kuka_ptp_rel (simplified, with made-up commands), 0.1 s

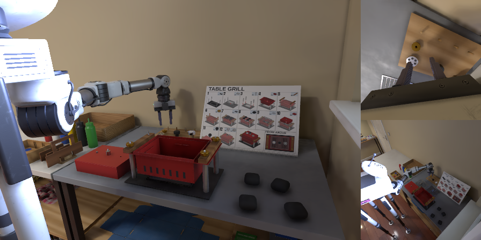R joints -46 90 90 55 90 91 120, 875 208 75, -1 0 -100, 77 -64 0, 44. Torso joints 618. Base. Camera 34 -621 423, 73 63 -28, 64 -77 -6

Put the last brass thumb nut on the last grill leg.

PTP_REL {A1 1.03, A2 -0.11, A3 0.13, A4 -2.88, A5 0.08, A6 -0.11, A7 0.80}
